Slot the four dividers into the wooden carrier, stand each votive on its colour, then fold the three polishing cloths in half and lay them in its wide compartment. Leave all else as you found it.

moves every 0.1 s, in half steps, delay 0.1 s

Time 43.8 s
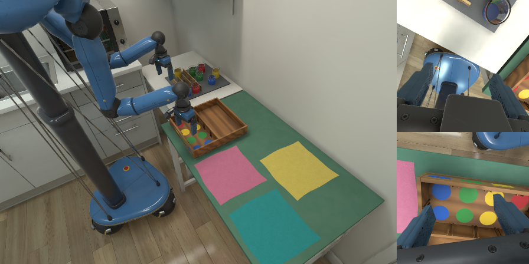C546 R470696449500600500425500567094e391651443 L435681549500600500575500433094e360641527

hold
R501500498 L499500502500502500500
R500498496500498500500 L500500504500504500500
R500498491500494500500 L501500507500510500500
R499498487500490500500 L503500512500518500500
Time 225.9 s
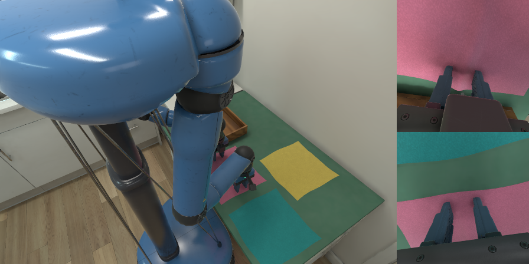C546 R530727382500600500412500452034e482648322 L507727426500600500412500452035e430650436

R500504500500500500494 L498504499500500500493
hold
hold
L498504499500500500504
hold
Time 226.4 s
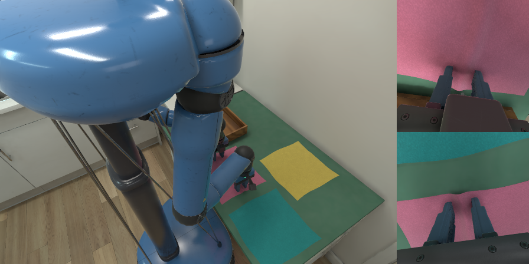C546 R530727382500600500412500452029e482648322 L507727426500600500412500452028e430650436

hold
R500504500502500501496 L499504502500500500497
hold
R500504500500500500500 L498504499500500500496
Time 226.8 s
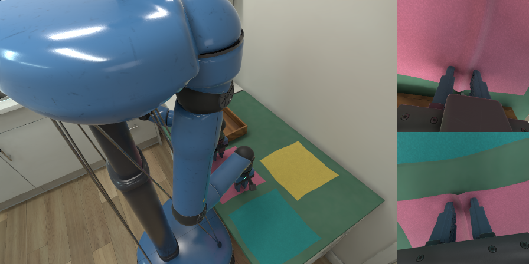C546 R530727382500600500412500452025e482648322 L507727426500600501412500452028e430650436

hold
hold
hold
R503504499500500500494 L501504503500500500494
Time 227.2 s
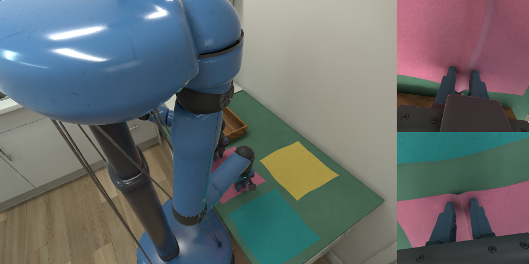C546 R530727382500600500412500452025e482648322 L507727426500600501412500452025e430650436

hold
hold
hold
hold
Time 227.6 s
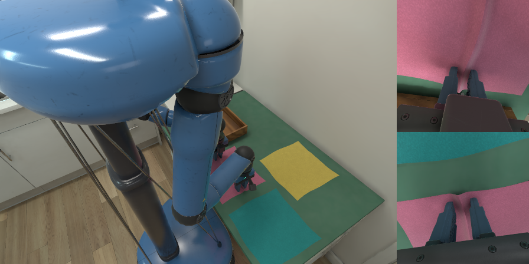C546 R530727382500600500412500452021e482648322 L507727426500600500412500452019e430650436

R500504500
R500504500500500500496 L499504502500500500496
hold
hold
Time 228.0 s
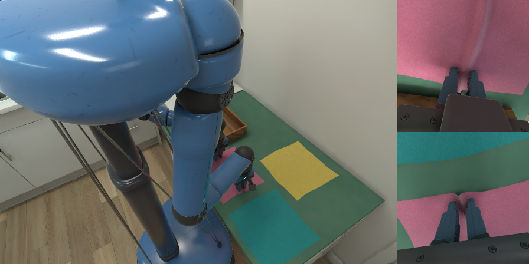C546 R530727382500600500412500452016e482648322 L507727426500600500412500452019e430650436

hold
R500504500500500500494 L500504500500500500495
hold
hold
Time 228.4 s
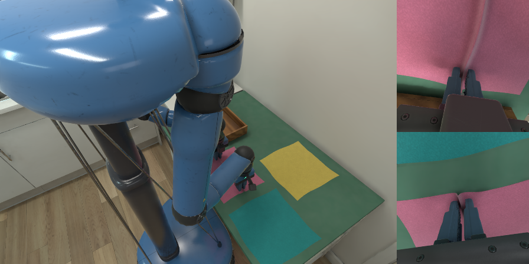C546 R530727382500600500412500452011e482648322 L507727426500600500412500452011e430650436

R502504501500500500497 L500504500500500500497
L500504500500500500497
hold
R500504500500500500495 L499504502500500500495
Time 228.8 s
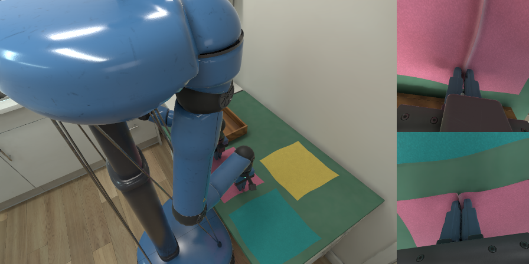C546 R530727382500600500412500452006e482648322 L507727426500600501412500452007e430650436

hold
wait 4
R501500498 L499500502
R501494498 L499496502
R500484500 L500486500
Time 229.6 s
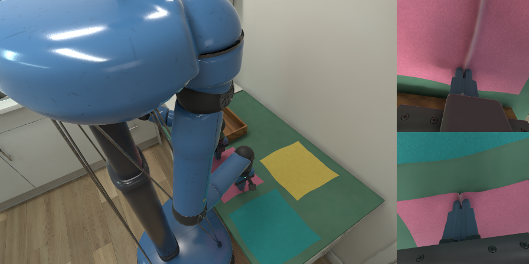C546 R531727382500600500412500452002e482648322 L507727426500600501412501452002e429650436

R500476500 L498476499
R500470500 L498468499
R498466499 L500466500
R500464500 L500464500
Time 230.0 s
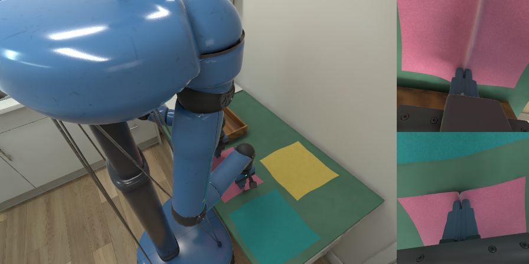C546 R531722382500600500412500452002e481648321 L507722426500600501412501452002e428650436

R502464501 L500464500
R500464500 L500466500
R500466500 L500466500
R500466500 L500464500
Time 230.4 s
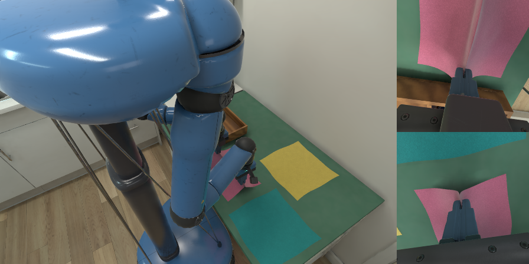C546 R531715382500600500412500452002e481648320 L507715426500600501412501452002e428650436

R500464500 L500464500
R500464500 L500466500
R500466500 L500466500
R500466500 L500464500
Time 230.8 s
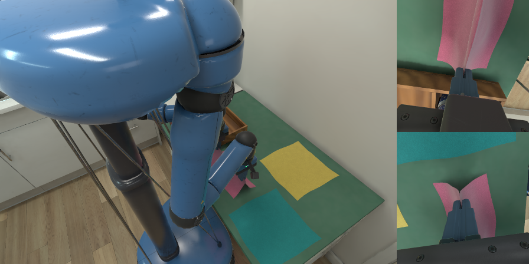C546 R531707382500600500412500452002e480647320 L507707426500600501412501452002e427650436

R502464501 L502464501
R505464502 L504466502
R509466504 L507466505
R514466508501500498500 L514464508501500498500
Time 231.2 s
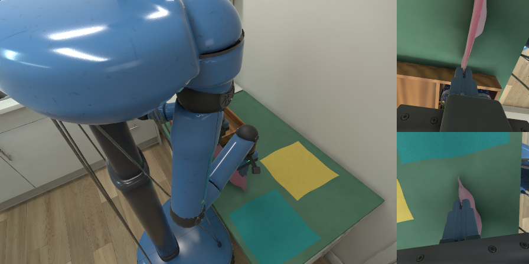C546 R531698382500600500412500452002e481648321 L507698426500600501412501452002e428650436

R519466511502498495500 L521466511502500495500
R527468514503498493500 L526468516505500493500
R531468518505500493500 L528468517505498493500
R533470519505500493500 L530470516503498493500
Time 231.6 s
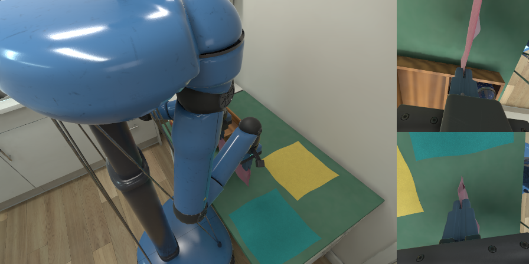C546 R535691385504600502413504452002e483649324 L511691429503600502412504452002e432651436

R533472519503498493500 L531472518505500493500
R533472519503498493500 L531472518505500493500
R531472518503498493500 L530472517503498493500
R526476516502500495500 L525476513502498495500
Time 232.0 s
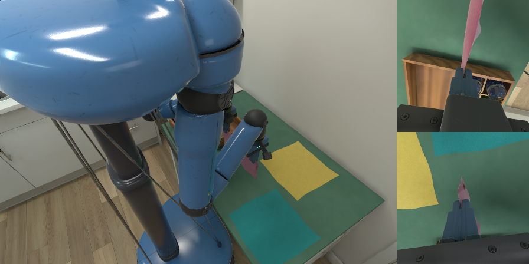C546 R543684389509599505413510451002e487650329 L518684433508599505413510452002e437651435

R521480511502500495500 L519482511504498495500
R514488508 L514488508
R507494505 L508492506501500498500
R504496502 L504496502
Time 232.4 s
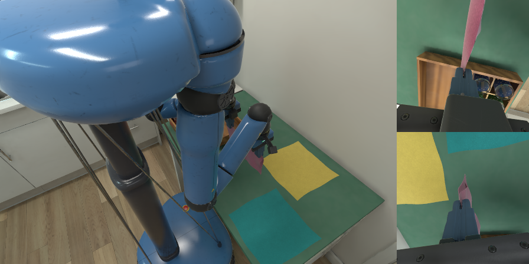C546 R547680392512599507414514451002e490651333 L523680435512599508414514451002e441651434

hold
hold
hold
hold
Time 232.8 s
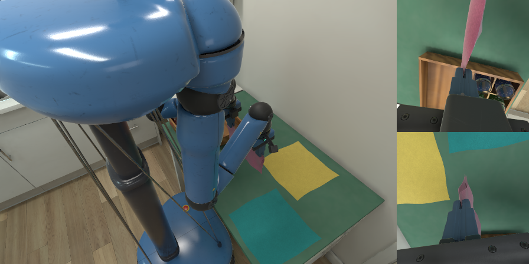C546 R548680392512599507414514451002e490651333 L523680435512599508414514451002e442652434

hold
hold
hold
R500500504 L500500504
R501500507 L500500509
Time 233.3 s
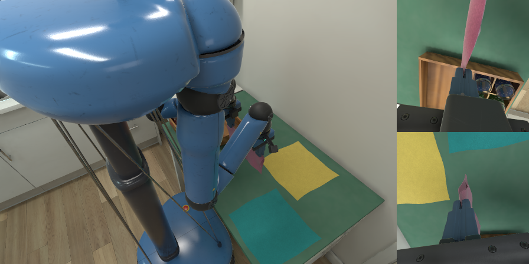C546 R548680392512599507414514451002e490651333 L523680436512599507414514451002e442652434

R502500514 L502498514
R503500523 L504498521
R505498533 L505500533
R507500538 L506500540
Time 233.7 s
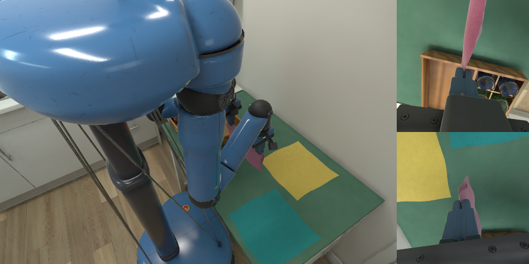C546 R548680396512599507414514451002e492651335 L524680439512599507414514451002e442652434

R510500548 L510498548
R509500554 L512498553
R510498557 L510500557
R511498559 L509500559
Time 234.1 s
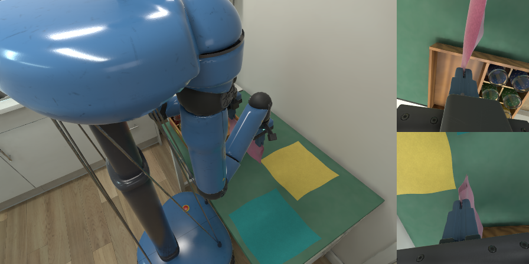C546 R550680407512599506414514451002e498651342 L526680450512599507414514451002e445652435

R511500559 L511498559
R509500559 L509498559
R507498558 L507500560
R505498559 L505500559
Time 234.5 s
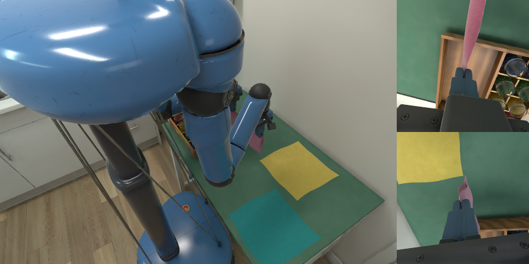C546 R552680420512599506414514451002e505650352 L528680464512599507414514451002e450651436

R502498560 L502498560
R498498560 L499498561
R493500560 L496500559
R491500560 L491498560
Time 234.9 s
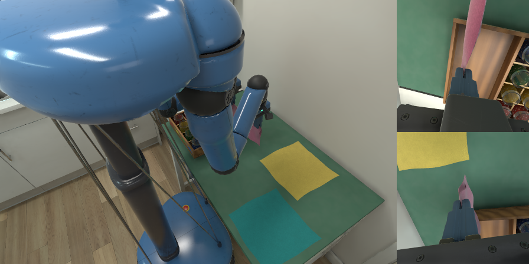C546 R552680434512599506414514451002e509648362 L528680477512599507414514451002e454651439

R488498558 L488498558
R486498557 L486498557
R481500557 L481500557
R478500556 L479500557
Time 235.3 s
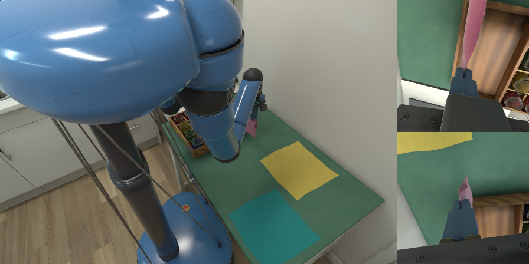C546 R550680445512599506414514451002e511645372 L526679489512599507414514451002e456650443

R476498555 L478498556
R476498555 L474498554
R474498554 L472500553
R475500552 L475500552
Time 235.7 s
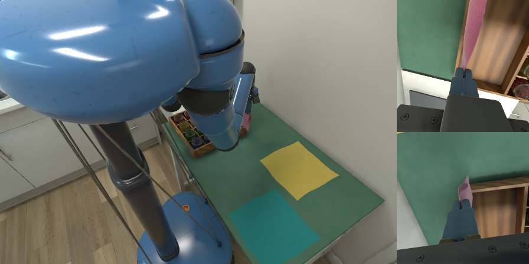C546 R545680458512599506414514451002e511641381 L520679501512599507414514451002e457650447

R476500550 L476498550
R476498549 L476498549
R480500541 L480502541
R484504532 L485504535
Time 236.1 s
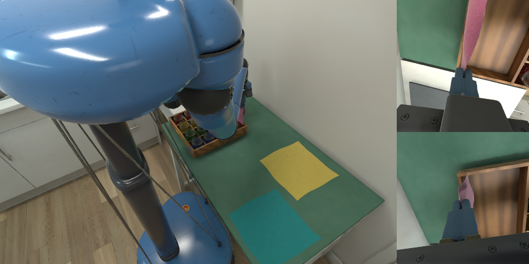C546 R539680469512599506414514451002e511636390 L515679512512599507414514451002e458649451

R489510521 L490510522
R494516513 L493516512
R498522505 L496522505
R498526499 L500524500
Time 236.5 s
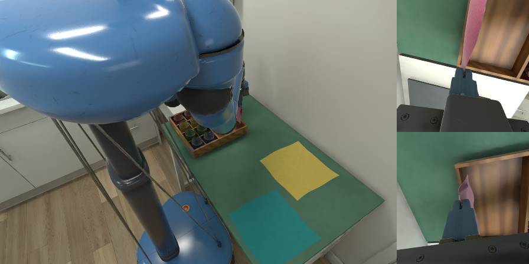C546 R537683475512599506414514451002e510634394 L512683518512599507414514451002e458648453

R501526498 L501526498
R500526500 L500526500
R500524500 L500524500501500498500
R498524499 L500524500
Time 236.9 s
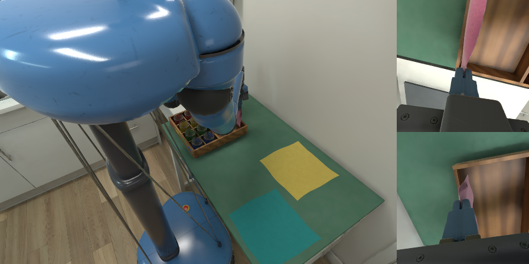C546 R537689475512599507414514451002e510634393 L512688518512599507414514451002e458649452

R500524500 L500524500
R500522500 L500522500
R501516498 L500516500
R500510500 L500508500
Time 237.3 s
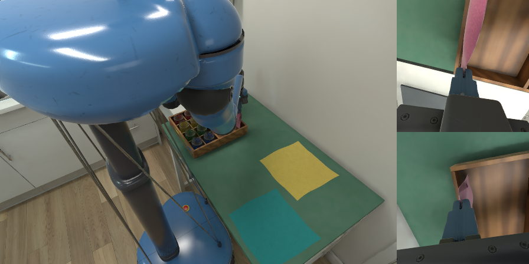C546 R537693475512599507414514451002e510634393 L512693518512599507414514451002e457649451

L498504499
hold
hold
hold
